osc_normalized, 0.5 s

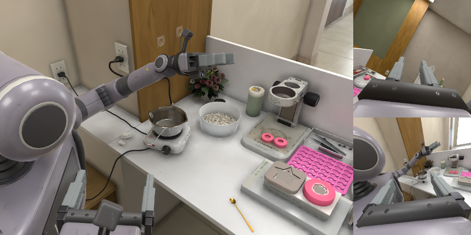R 271 -85 448, 5 100 -7, 99 -6 -9, 94. L 519 328 462, 75 -56 35, -66 -68 33, 43. Camera 348 -407 802, 4 81 -58, 100 -5 0

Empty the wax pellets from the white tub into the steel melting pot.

[0.000, 0.000, 0.000, 0.000, 0.000, 0.000, -1.00, 0.324, 0.179, -0.484, -0.070, 0.149, 0.419, 0.09]
